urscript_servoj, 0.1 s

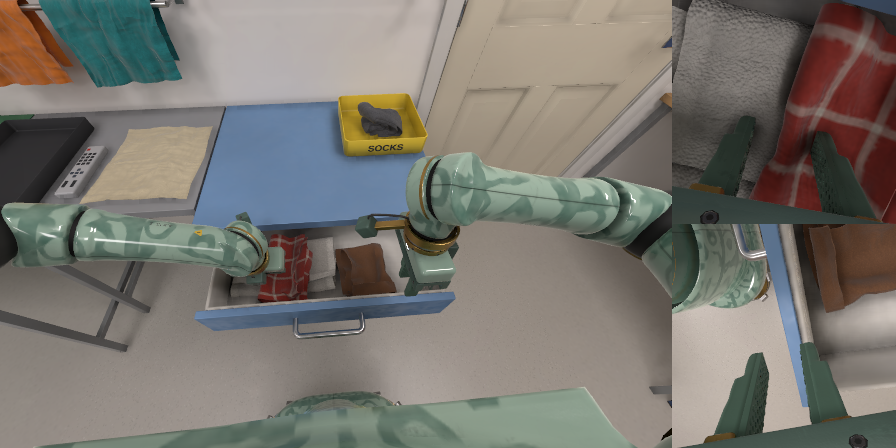R joints 72 42 -75 133 122 -126 42, 334 -148 858, -12 0 -99, 99 0 -12, 26. L joints 85 32 -115 110 68 -76 115, 449 136 709, 26 0 -96, 0 -100 0, 44. Torso joints 258. Base. Head -5 55. Camera 172 -6 1281, 57 -5 -82, -9 -100 0
servoj([1.2584, 0.7351, -1.3033, 2.3211, 2.1340, -2.1986, 0.7297]) # right
rq_move(196) # right
servoj([1.4865, 0.5668, -2.0150, 1.9134, 1.1800, -1.3213, 2.0096]) # left
rq_move(154) # left
set_torso([0.258])
set_base([0.000, 0.000, 0.0000])
set_head([-0.0871, 0.9611])

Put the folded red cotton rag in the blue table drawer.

servoj([1.4863, 0.5562, -2.0125, 1.9101, 1.1847, -1.3259, 2.0154]) # left
rq_move(130) # left
set_base([0.000, 0.000, -0.0001])
